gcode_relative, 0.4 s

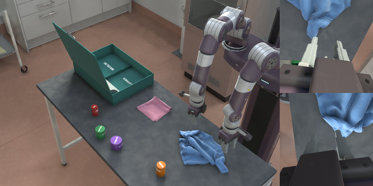R 411 -98 108, -11 0 -99, 93 34 -11, 40. L 430 127 109, -5 9 -99, -99 9 6, 40. Base. Camera 1367 623 1317, -47 -58 -66, -77 63 0

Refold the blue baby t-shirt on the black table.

T1 G91 G1 X-4.1 Y7.4 Z-7.9 A-0.1 B-1.0 C0.9 S37.3
T2 G91 G1 X-1.0 Y-5.1 Z-8.6 A-0.9 B-0.2 C-7.4 S39.9
